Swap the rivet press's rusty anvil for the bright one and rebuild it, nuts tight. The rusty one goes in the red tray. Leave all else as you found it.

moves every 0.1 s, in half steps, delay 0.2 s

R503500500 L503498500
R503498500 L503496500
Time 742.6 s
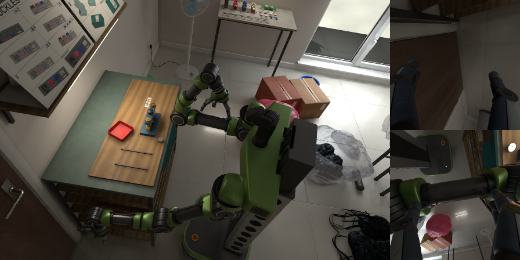C549 R552729479500600500407500536126t500425646i512574647m488574647e509754494 L397876365452588501582545464126t500575645i512426647m488426647e495810366

R503492500e500496500 L503490500e497490500
R503484500e500488500 L500482500e496480501
R503474500e501478501 L500472500e496470501
R503466500e501470501 L500464500e496462501
R503456500e501460501 L503454500e497454500
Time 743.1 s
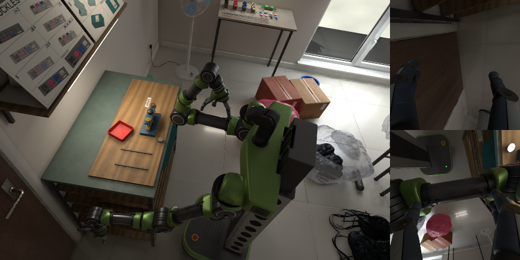C549 R552727479500600500407500536126t500425646i512574647m488574647e509753494 L397875365452588501582545464126t500575645i512426647m488426647e495809366

R503448500e500452500 L503446500e497448500
R503440500e500444500 L503438500e499446501
R503438500e499442501 L503436500e499446501
R503440500e500444500 L503438500e497446500
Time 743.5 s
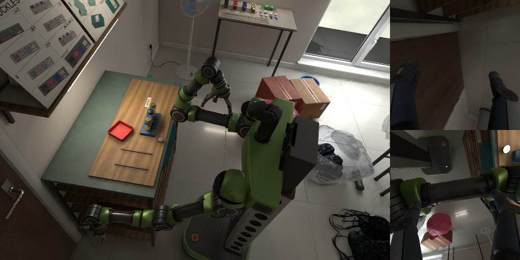C549 R552720479500600500407500536126t500425646i512574647m488574647e509746494 L397867365452588501582545464126t500575645i512426647m488426647e495803366

R503444500e501448501 L503444500e497444500
R503446500e501452501 L503446500e496442501
R503444500e501448501 L503442500e496442501
R504446502e501450501 L501444501e496442501
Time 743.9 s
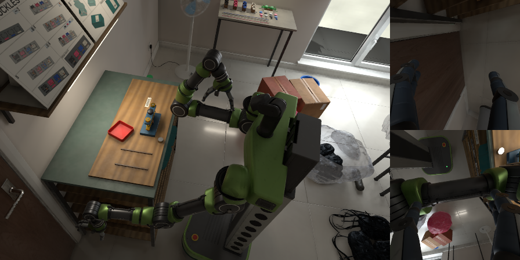C549 R552710479500600500407500536126t500425646i512574647m488574647e509736494 L397857365452588501582545464126t500575645i512426647m488426647e495794366

R504446502e501450501 L503444500e496444501
R503448500e501452501 L503448500e496444501
R503446500e500450500 L501444499e496444501
R503448500e500452500 L501446499e496444501
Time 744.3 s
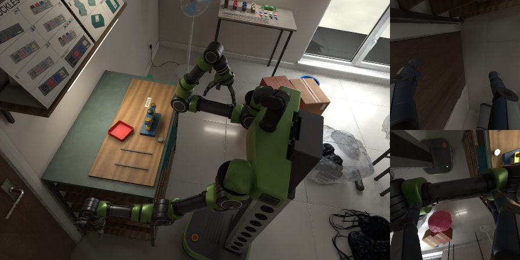C549 R552701479500600500407500536126t500425646i512574647m488574647e509727494 L397848365452588501582545464126t500575645i512426647m488426647e495785366

R503448500e500452500 L501446499e496444501
R503448500e500454500 L501446501e496444501
R503448500e500454500 L501446501e496444501
R503450500e500454500 L501446501e496444501
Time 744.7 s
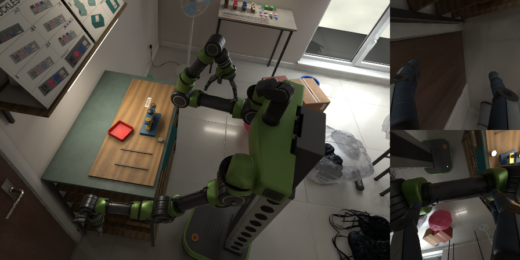C549 R552692479500600500407500536126t500425646i512574647m488574647e509718494 L397839365452588501582545464126t500575645i512426647m488426647e495776366

R503450500e501454501 L503448500e497444500
R503446500e501450501 L503444500e497444500
R503446500e501450501 L503444500e497444500
R504446502e501450501 L503444500e496444501
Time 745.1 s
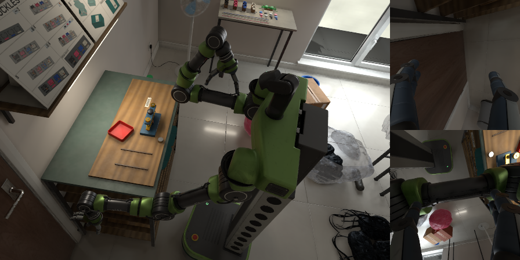C549 R552683479500600500407500536126t500425646i512574647m488574647e509709494 L397831365452588501582545464126t500575645i512426647m488426647e495768366

R504448502e501452501 L503448500e496444501
R503450500e500454500 L503448500e496444501
R503448500e500452500 L503446500e496444501
R503446500e500450500 L503444500e496444501
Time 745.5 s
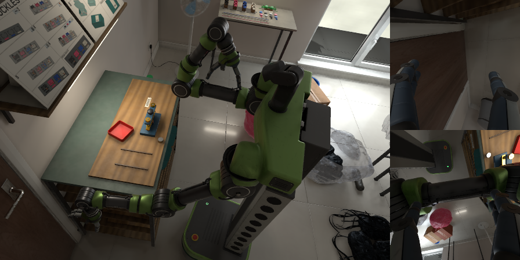C549 R552674479500600500407500536126t500425646i512574647m488574647e509700495 L397822365452588501582545464126t500575645i512426647m488426647e495759366

R503448500e500452500 L503446500e496444501
R504448499e500452500 L503446500e496444501
R503448500e500452500 L503446500e496444501
R503448500e501452501 L503446500e496444501
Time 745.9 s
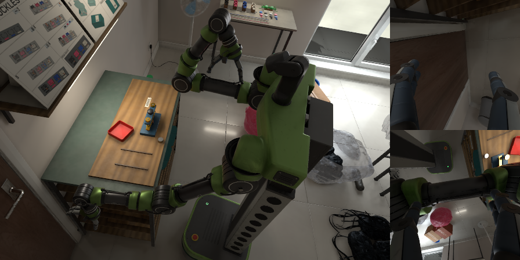C549 R552666479500600500407500536126t500425646i512574647m488574647e509692494 L397813365452588501582545464126t500575645i512426647m488426647e495750366

R504448502e501452501 L503446500e496444501
R504448502e501452501 L503446500e496444501
R504446502e500450500 L503444500e496442501
R503444500e500450500 L503444500e496440501
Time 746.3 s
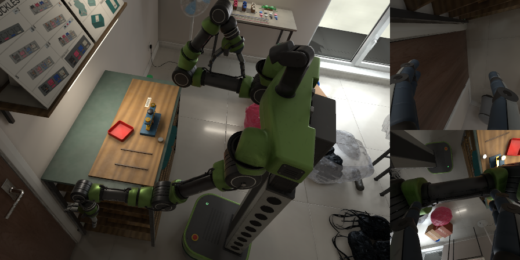C549 R552657479500600500407500536126t500425646i512574647m488574647e509683494 L397805365452588501582545464126t500575645i512426647m488426647e495742366

R503444500e500450500 L503444500e496440501
R504448499e500454500 L503446500e494440500
R504456499e503460500 L503452500e493440501
R503464500e503468500 L501460501e493446501
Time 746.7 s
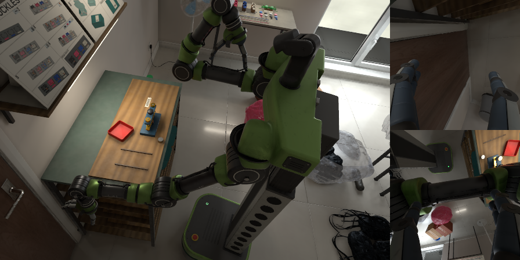C549 R552648479500600500407500536126t500425646i512574647m488574647e509674494 L397796365452588501582545464126t500575645i512426647m488426647e495732366

R503472500e503478500 L501470501e493460501
R504482502 L501480501e496474501
hold
hold
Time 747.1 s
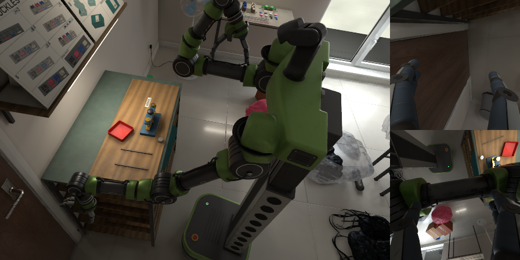C549 R552642479500600500407500536126t500425646i512574647m488574647e509668494 L397790365452588501582545464126t500575645i512426647m488426647e495724366

hold
hold
B500496503
B501488509
B503478518
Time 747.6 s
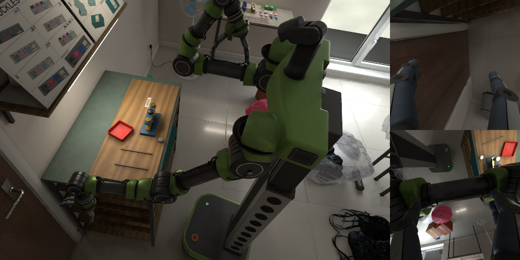C549 R552642479500600500407500536126t500425646i512574647m488574647e509666494 L397789365452588501582545464126t500575645i512426647m488426647e495723366

L504494505 B504468525
B505459532
B506451538
B507445543
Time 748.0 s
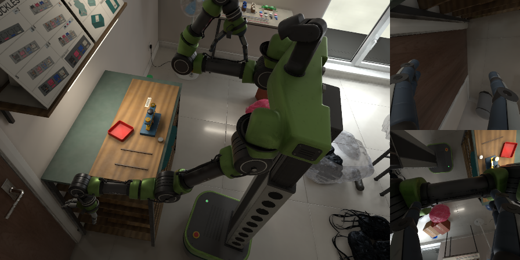C549 R551641484500600501405500531126t500425646i512574647m488574647e507667499 L401789363452588499584545469126t500575645i512426647m488426647e499723370

B507440547
B508437550
R502498499 B509435552
B510434553
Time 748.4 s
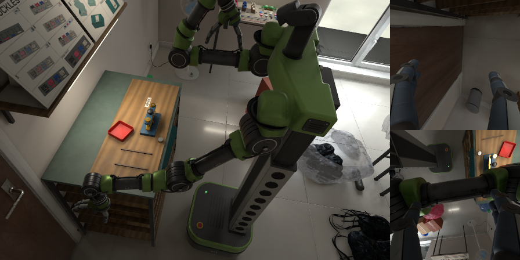C549 R547642503500600500402500519126t500425646i512574647m488574647e501667510 L413789362453588492587545480126t500575645i512426647m488426647e510723381

B509434552
B509437550
B508441547
B507447543
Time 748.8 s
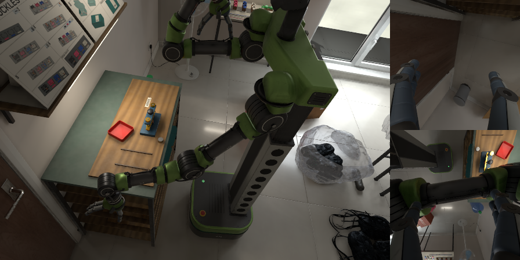C549 R537641522500600500400500503126t500425646i512574647m488574647e492666521 L429789362455588485589545494126t500575645i512426647m488426647e521723396

B505453537
B504461531
B504470524
B503479517
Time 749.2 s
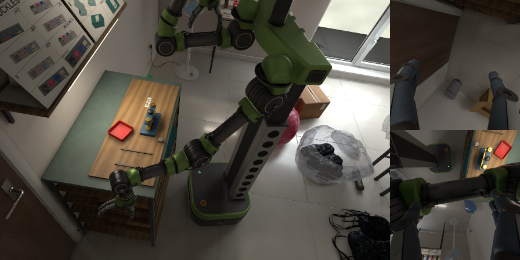C549 R527642537500600500401500490126t500425646i512574647m488574647e482666530 L441789364457588479589545506126t500575645i512426647m488426647e528723409

B501489509
hold
hold
hold
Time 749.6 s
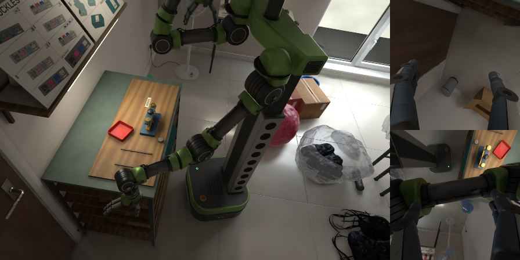C549 R523642543500600500401500484126t500425646i512574647m488574647e478666533 L446789365458588476589545510126t500575645i512426647m488426647e531723415

hold
hold
hold
R496504503500500488500 L499494506496502501500
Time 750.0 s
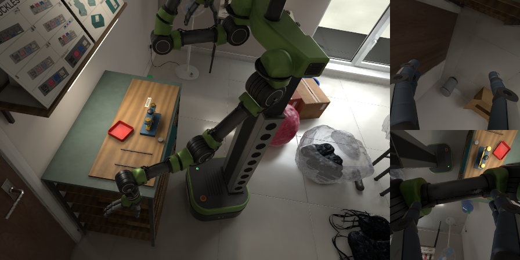C549 R524641541500600500401500484126t500425646i512574647m488574647e478666533 L447789364458588477589545511126t500575645i512426647m488426647e531723415

R493506497499500476500 L500490508490504502500
R491510494498500462500 L496488511486506503500
R487514495498502453500 L495486513484508503500
R480520494496504440500 L489482517481510506500
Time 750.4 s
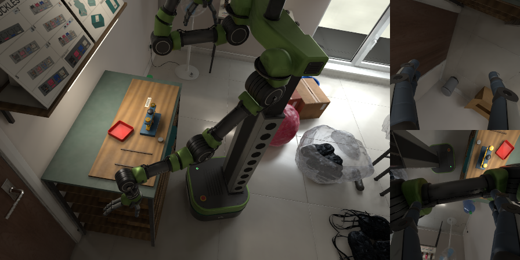C549 R523642542506600500401505484126t500425646i512574647m488574647e479669534 L446788365458587475589545509126t500575645i512426647m488426647e531724416

R474526493495504427500 L488478521477512507500
R472530492492506420500 L487476525473514508500
R471532490491508418500 L487474525473516508500
R471532490490510420500 L489476525473516510500
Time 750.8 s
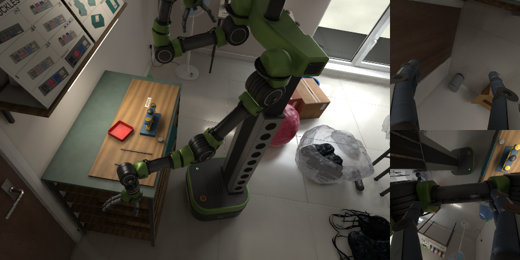C549 R520645540537593498408537485126t500425646i512574647m488574647e482685539 L444786367454583469588548499126t500575645i512426647m488426647e534727420

R473534489488512423500 L489476525473516510500
R473536487486514423500 L489474527472516512500
R471538488484516424500 L488472529472516512500
R471538488484518424500 L488472529472518512500
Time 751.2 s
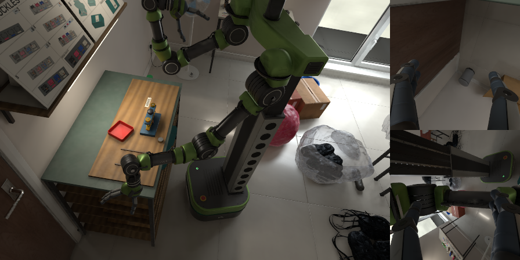C549 R516649538575565491434574486126t500425646i512574647m488574647e493707544 L441782371447575461584551484126t500575645i512426647m488426647e538731426

R471540488484520424500 L488472529470518512500
R470542486484524424500 L488472529470520512500
R469542486484526424500 L488470529470522514500
R470542486485528426500 L490468529468522515500
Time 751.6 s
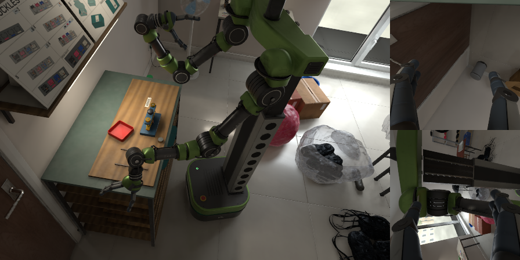C549 R511655536594525478471594483126t500425646i512574647m488574647e508725549 L439777375438565455579552467126t500575645i512426647m488426647e543735431

R470544486485528428500 L490470531468522515500
R468546484487530429500 L490468531468524515500
R466548483487534429500 L490468533468526515500
R466550483489536429500 L491468535466528515500
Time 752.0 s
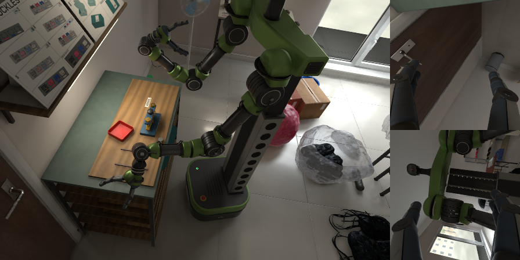C549 R505661533591480463511596475126t500425646i512574647m488574647e528738551 L436772380428551453569550448126t500575645i512426647m488426647e549739435

R466552483492538430500 L491466537467530517500
R466552483496540429500 L492466539467532517500
R463554481498540431500 L494466540465534518500
R461556481502542430500 L495466544464536516500
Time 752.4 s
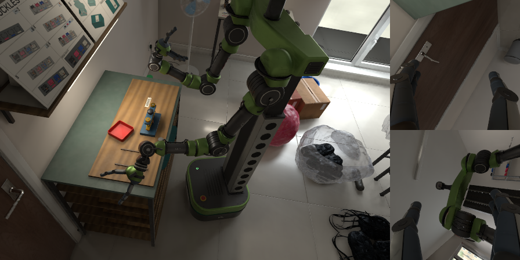C549 R499668530566444450542583463126t500425646i512574647m488574647e550745553 L434767386417536457555544429126t500575645i512426647m488426647e556742438

R459558480506544431500 L498470547464538516500
R459560480510544432500 L498472549464540516500
R459560480515544434500 L500474551464542516500
R459562480521544434500 L501476555464544516500
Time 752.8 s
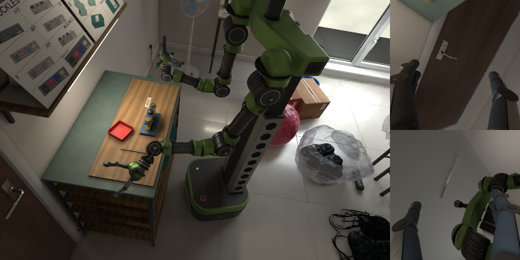C549 R491677526525425439561561450126t500425646i512574647m488574647e572747553 L432761393407521470536532412126t500575645i512426647m488426647e563744440

R457564480525542435500 L504480558466546513500
R457566480530542437500 L507484562468548511500
R457566480534540440500 L509488563467550509500
R458566482541536440500 L513492565469552508500
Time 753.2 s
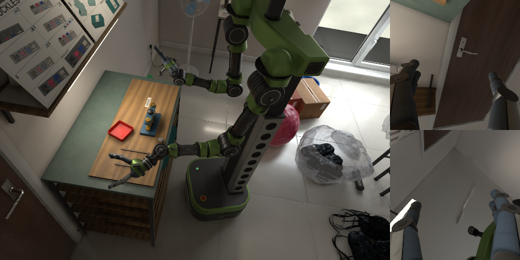C549 R482688522480431430567542439126t500425646i512574647m488574647e591745554 L432757403401509491510515402126t500575645i512426647m488426647e571746441

R460566484545532444500 L516496568471554506500
R460568486552530444500 L519500572472556504500
R463570487556528445500 L522504575474558501500
R465570491558524447500 L524504575473560499500
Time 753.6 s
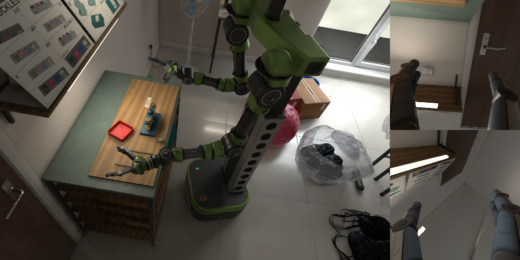C549 R473699519445460427566533433126t500425646i512574647m488574647e601742556 L433755414402505519481496402126t500575645i512426647m488426647e575747441

R472568492561518449500 L528506574474560495500
R476568493563512448500 L530508574474560493500
R480566492565510450500 L532512575475560489500
R485566495566506452500 L532514575475560487500
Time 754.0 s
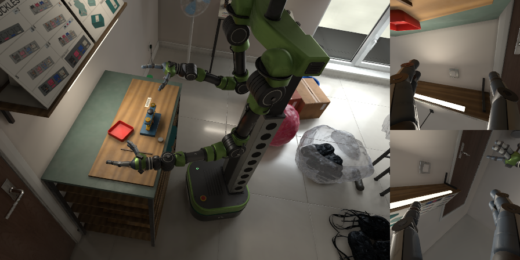C549 R466712517429503430566535434126t500425646i512574647m488574647e599742558 L437756427414510549450482416126t500575645i512426647m488426647e576747441

R487562499566502452500 L534516577474562483500
R490562502565498450500 L536518576473562479500
R492560502564496446500 L536518574471562477500
R496558501564492444500 L538518574470560474500
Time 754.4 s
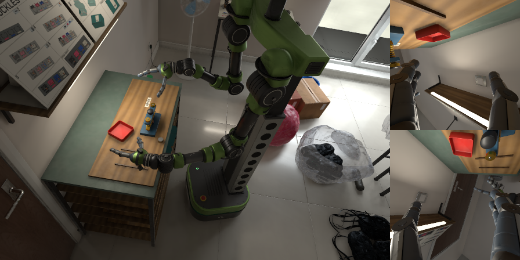C549 R463724516433547443574538445126t500425646i512574647m488574647e587746558 L443759441436525573423476441126t500575645i512426647m488426647e573746439

R498554500562490444500 L537518572468558472500
R502548502560488443500 L537518570466554472500
R505542503555486442500 L534516566466550472500
R505536503548486445500 L531514561466544474500
